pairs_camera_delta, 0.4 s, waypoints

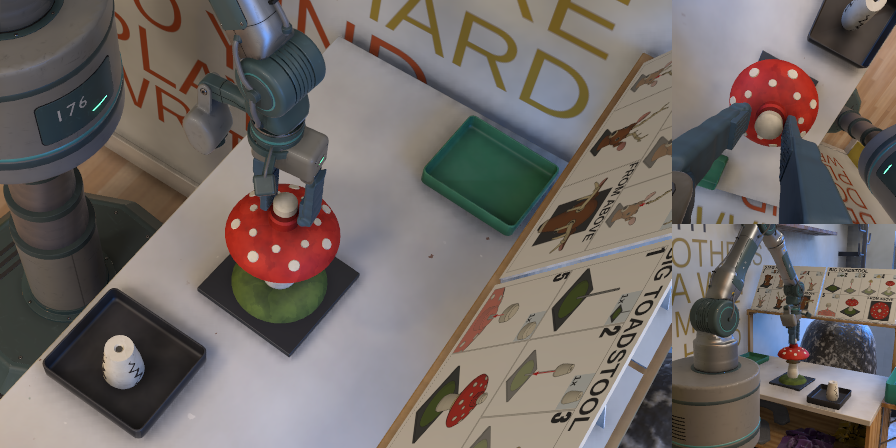R -81 -34 1326, -8 53 84, -89 -41 17, 42. Camera 1317, 8 -54 -84

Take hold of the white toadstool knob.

position x=+3 y=+13 z=-9 rotation rx=+4.5 ry=-29.1 rz=-46.3
